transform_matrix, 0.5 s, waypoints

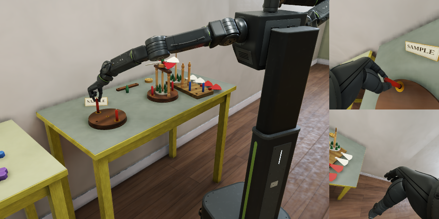R 371 -251 1261, 0 0 -100, 99 -10 0, 81, tips 13 -10 103, 18 89 104, 3 90 105, -11 90 102, -24 88 86. L 404 751 950, 0 0 -100, -50 -87 0, 4, tips 13 -27 105, 13 -49 106, 6 -37 56, -8 -35 50, -18 -34 45. Base. Camera -931 929 1521, 83 -35 -44, -39 -92 0
right matrix: 0.103 0.995 -0.001 0.371 0.995 -0.103 0.000 -0.251 0.000 -0.001 -1.000 1.261; gripper: 0.081; thumb: 0.013 -0.010 0.103; index: 0.018 0.089 0.104; middle: 0.003 0.090 0.105; ring: -0.011 0.090 0.102; little: -0.024 0.088 0.086
left matrix: 0.866 -0.500 -0.005 0.404 -0.500 -0.866 0.002 0.751 -0.005 0.001 -1.000 0.950; gripper: 0.004; thumb: 0.013 -0.027 0.105; index: 0.013 -0.049 0.106; middle: 0.006 -0.037 0.056; ring: -0.008 -0.035 0.050; little: -0.018 -0.034 0.045
base: 0.000 0.000 0.000

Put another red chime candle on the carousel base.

right matrix: 0.101 0.995 0.000 0.371 0.995 -0.101 0.001 -0.251 0.001 0.000 -1.000 1.261
left matrix: 0.861 -0.509 -0.004 0.404 -0.509 -0.861 0.002 0.750 -0.005 0.000 -1.000 0.938; gripper: 0.000; thumb: 0.014 -0.034 0.103; index: 0.014 -0.042 0.104; middle: 0.005 -0.037 0.056
